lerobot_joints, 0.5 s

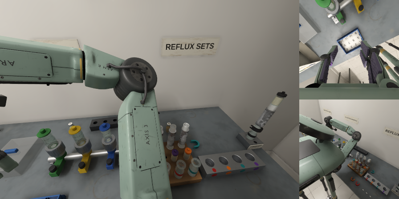R joints 4 121 -61 105 -51 105 144, 407 331 1094, 0 0 -100, -48 -88 0, 60. Torso joints 605. Base. Camera 244 -7 1354, 83 -7 -55, -8 -100 0
{"j1.pos": 4.0, "j2.pos": 121.2, "j3.pos": -61.2, "j4.pos": 105.3, "j5.pos": -50.7, "j6.pos": 105.2, "j7.pos": 143.5, "grip.pos": 50, "t1.pos": 604.9, "forward.pos": 0.0, "left.pos": 0.0, "turn_left.pos": 0.0}

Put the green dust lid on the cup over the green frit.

{"done": true}
